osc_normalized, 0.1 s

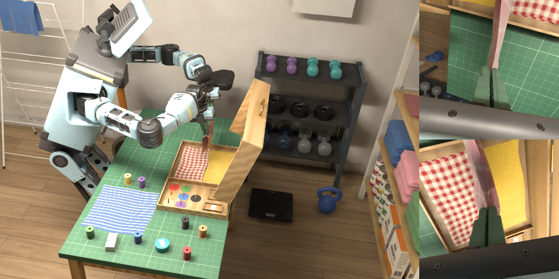R 559 -223 176, 24 -4 -97, 94 -22 24, 2. L 598 -44 177, 23 -5 -97, -95 22 -24, 2. Base. Camera 429 -1855 1280, 7 82 -57, 100 -6 4

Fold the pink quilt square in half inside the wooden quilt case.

[-0.023, -0.120, 0.001, 0.002, -0.047, 0.002, 1.00, -0.022, -0.123, 0.000, -0.011, -0.042, 0.000, 0.90, 0.000, 0.000, 0.000]
